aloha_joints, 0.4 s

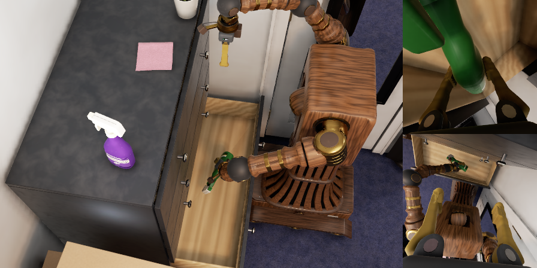R joints 154 -14 33 45 -4 -105 34, 432 8 846, 0 0 -100, 0 -100 0, 100. L joints 74 16 29 78 96 -12 -56, 415 91 123, 17 -56 -81, 86 -33 40, 50. Torso joints 225. Camera 328 1025 2047, 10 -49 -87, -99 -17 -1
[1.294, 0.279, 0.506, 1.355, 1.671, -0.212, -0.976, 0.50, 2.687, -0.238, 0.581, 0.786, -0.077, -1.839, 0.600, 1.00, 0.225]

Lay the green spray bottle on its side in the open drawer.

[1.244, 0.240, 0.484, 1.255, 1.572, -0.238, -0.850, 0.43, 2.684, -0.239, 0.580, 0.782, -0.078, -1.841, 0.599, 1.00, 0.225]
